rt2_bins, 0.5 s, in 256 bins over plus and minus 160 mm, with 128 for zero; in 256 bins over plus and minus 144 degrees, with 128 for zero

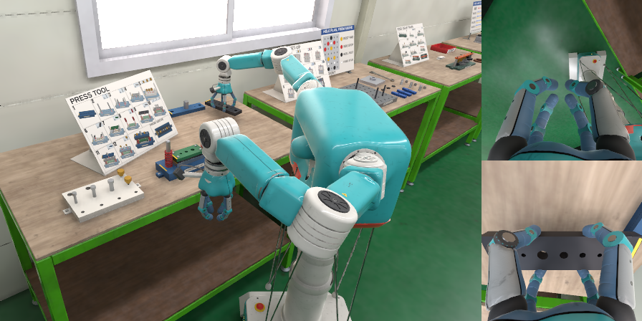R 355 -724 53, -1 0 -100, 6 -100 0, 75, tips 0 -46 123, 45 0 123, 0 43 123, -43 0 123. L 402 289 216, 1 0 -100, 65 -76 1, 19, tips 0 16 123, 16 0 123, 0 -16 123, -16 0 123. Base. Camera 424 986 801, -9 -85 -53, -100 6 7

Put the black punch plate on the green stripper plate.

0 155 215 152 128 128 144 132 128 128 128 128 128 128 128 128 128 128 128 128 128 128 128 128 128 128 218 128 128 128 128 128 128 128 128 128 128 128 128 128 128 128
